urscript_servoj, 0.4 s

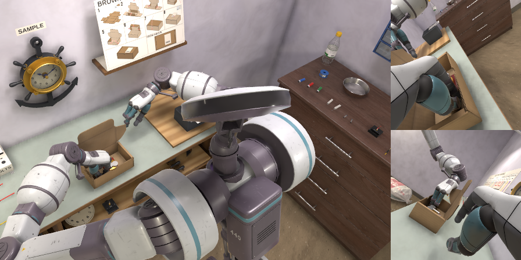R joints 67 40 -57 77 127 -69 -84, 697 -105 110, -7 50 -87, -11 86 50, 24, tips 21 27 153, 22 89 155, 9 54 93. L joints 62 49 -65 103 89 -56 -50, 585 119 25, 2 -4 -100, -3 100 -4, 0, tips 21 -50 153, 25 -67 155, 9 -54 86. Torso joints 517. Base. Camera -291 508 1367, 47 -49 -74, -63 -77 11
servoj([1.1648, 0.6980, -1.0023, 1.3368, 2.2141, -1.2076, -1.4748]) # right
rq_move(204) # right
set_thumb([0.021, 0.027, 0.153]) # right
set_index([0.022, 0.089, 0.155]) # right
set_middle([0.009, 0.054, 0.093]) # right
servoj([1.0845, 0.8618, -1.1407, 1.8031, 1.5457, -0.9732, -0.8700]) # left
rq_move(255) # left
set_thumb([0.021, -0.050, 0.153]) # left
set_index([0.025, -0.067, 0.155]) # left
set_middle([0.009, -0.054, 0.086]) # left
set_torso([0.517])
set_base([0.000, 0.000, 0.0000])

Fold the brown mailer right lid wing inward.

servoj([1.1777, 0.6754, -1.0019, 1.2968, 2.2112, -1.2290, -1.4953]) # right
rq_move(215) # right
set_thumb([0.021, 0.031, 0.153]) # right
set_index([0.022, 0.083, 0.155]) # right
set_middle([0.008, 0.054, 0.093]) # right
servoj([1.0719, 0.8484, -1.1436, 1.7707, 1.5607, -0.9672, -0.9032]) # left
set_thumb([0.022, -0.056, 0.152]) # left
set_index([0.026, -0.062, 0.154]) # left
set_middle([0.009, -0.054, 0.084]) # left
set_base([0.000, 0.000, 0.0001])
